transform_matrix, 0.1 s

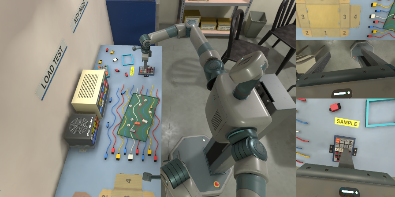R 439 -614 39, 2 -1 -100, -15 -99 1, 0. L 427 340 272, 0 0 -100, 0 -100 0, 128. Base. Camera 512 476 1119, -5 -58 -81, -100 10 -1
right matrix: 0.988 -0.150 0.020 0.439 -0.150 -0.989 -0.012 -0.614 0.022 0.009 -1.000 0.039; gripper: 0.000
left matrix: 1.000 0.001 0.001 0.427 0.001 -1.000 -0.002 0.340 0.001 0.002 -1.000 0.272; gripper: 0.128
base: 0.000 0.000 0.000

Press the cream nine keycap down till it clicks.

right matrix: 0.989 -0.147 0.004 0.438 -0.147 -0.989 -0.001 -0.612 0.004 0.000 -1.000 0.034
left matrix: 1.000 0.001 -0.002 0.429 0.001 -1.000 0.000 0.337 -0.002 0.000 -1.000 0.273
base: 0.000 0.000 0.001
